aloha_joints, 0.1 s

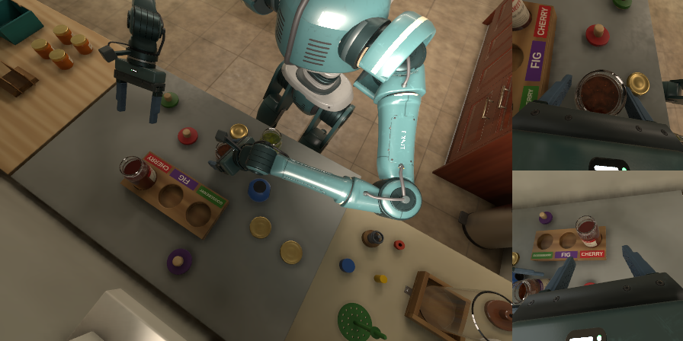R joints 102 53 -103 113 -114 50 44, 552 -163 1055, 63 29 -72, 43 -90 1, 86. L joints 65 44 -78 110 -91 51 -26, 427 28 937, 6 -67 -74, -100 -10 0, 90. Torso joints 417. Base. Camera 594 319 1571, -29 -26 -92, -73 68 4
[1.129, 0.767, -1.364, 1.923, -1.595, 0.890, -0.462, 0.82, 1.788, 0.933, -1.793, 1.965, -1.989, 0.874, 0.774, 0.78, 0.417, 0.000, 0.000, 0.000]

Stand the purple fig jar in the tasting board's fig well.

[1.128, 0.767, -1.364, 1.923, -1.595, 0.890, -0.462, 0.53, 1.787, 0.933, -1.793, 1.965, -1.989, 0.874, 0.774, 0.78, 0.417, 0.000, 0.000, 0.000]
